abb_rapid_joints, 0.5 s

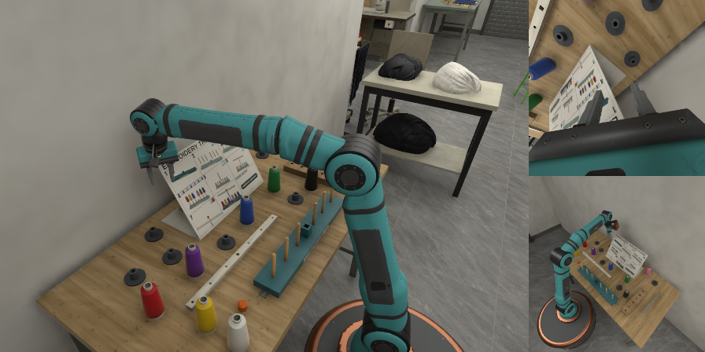R joints -7 13 78 -6 83 48, 813 73 254, 10 -9 -99, 64 76 -1, 49. Base. Camera 127 733 883, 37 -74 -57, -89 -45 1
MoveAbsJ [-7.3,13.5,77.9,-6.0,83.5,47.9], vmax, fine, tool0;
g_MoveTo 48.7;
Set_base [0.0,0.0,0.0];

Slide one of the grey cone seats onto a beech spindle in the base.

MoveAbsJ [-9.1,19.5,72.9,-7.6,82.2,55.5], vmax, fine, tool0;
Set_base [0.1,-0.1,0.0];
